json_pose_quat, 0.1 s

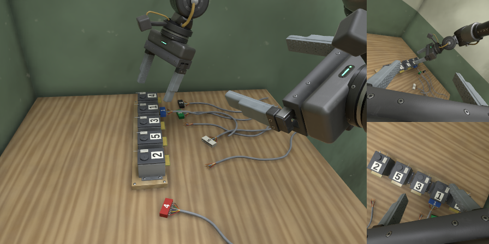R 563 -298 129, 38 10 -92, 56 -82 14, 87. L 445 -4 287, 37 -91 -17, -80 -40 44, 110. Base. Camera 621 313 428, -17 -82 -54, -98 19 3
{"right": {"position": [0.563, -0.298, 0.129], "rotation": [0.012, 0.932, 0.301, 0.200], "gripper": 0.087}, "left": {"position": [0.445, -0.004, 0.287], "rotation": [0.473, 0.714, -0.272, 0.438], "gripper": 0.110}, "base": [0.000, 0.000, 0.000]}

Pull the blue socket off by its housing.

{"right": {"position": [0.548, -0.306, 0.127], "rotation": [0.015, 0.951, 0.228, 0.211], "gripper": 0.083}, "left": {"position": [0.445, -0.004, 0.286]}}
